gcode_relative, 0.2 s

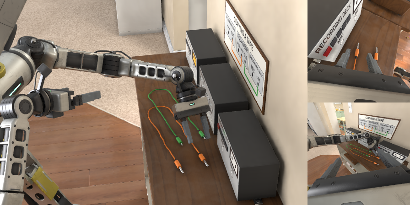R 329 -22 334, 38 87 -31, 92 -33 21, 110. L 623 172 73, 36 -56 -74, -84 -54 0, 50. Camera 814 -1012 1005, -23 80 -55, 97 24 -5

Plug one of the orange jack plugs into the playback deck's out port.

T2 G91 G1 X5.4 Y-6.3 Z-18.8 A0.0 B0.0 C0.0 S33.6
